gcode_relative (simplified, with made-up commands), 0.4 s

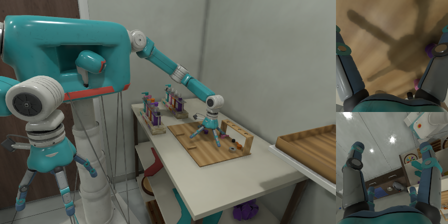R 485 -202 214, 0 0 -100, 0 100 0, 126, tips 0 -73 123, 72 0 123, 0 72 123, -72 0 123. L 374 514 21, -2 -6 -100, -93 36 0, 126, tips 0 104 100, 104 0 100, 0 -104 100, -104 0 100. Base. Camera 867 -232 542, -68 62 -40, 66 75 4

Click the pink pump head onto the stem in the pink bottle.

T2 G91 G1 X-13.0 Y-21.7 Z-0.1
T2 M100 (ring) -1.6 0.0 -0.9
